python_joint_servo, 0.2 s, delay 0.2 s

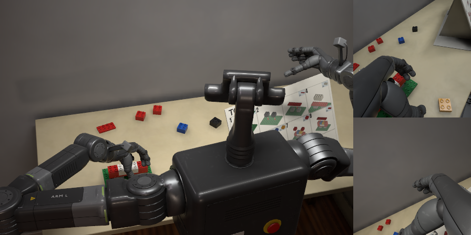R joints 14 57 48 136 81 -86 87, 369 -335 384, 51 74 -43, 82 -57 -1, 96, tips 15 -12 123, 21 106 124, 4 106 125, -13 107 122, -28 104 102. L joints 80 80 -88 135 95 -41 19, 311 159 124, -28 -35 -89, -78 62 0, 60, tips 15 -9 124, 24 -84 125, 6 -84 126, -10 -40 66, -21 -39 59. Torso joints 249. Base. Camera -701 433 1297, 69 -26 -67, -33 -94 3
right.servo_j([0.239, 0.995, 0.836, 2.377, 1.418, -1.503, 1.525])
right.gripper.move(0.096)
right.move_thumb(0.015, -0.012, 0.123)
right.move_index(0.021, 0.106, 0.124)
right.move_middle(0.004, 0.106, 0.125)
right.move_ring(-0.013, 0.107, 0.122)
right.move_little(-0.028, 0.104, 0.102)
left.servo_j([1.404, 1.392, -1.529, 2.361, 1.652, -0.712, 0.333])
left.gripper.move(0.060)
left.move_thumb(0.015, -0.009, 0.124)
left.move_index(0.024, -0.084, 0.125)
left.move_middle(0.006, -0.084, 0.126)
left.move_ring(-0.010, -0.040, 0.066)
left.move_little(-0.021, -0.039, 0.059)
torso.move(0.249)
base.move(0.000, 0.000, 0.000)

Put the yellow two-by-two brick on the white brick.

left.servo_j([1.298, 1.269, -1.583, 2.375, 1.663, -0.711, 0.092])
left.move_ring(-0.010, -0.040, 0.065)
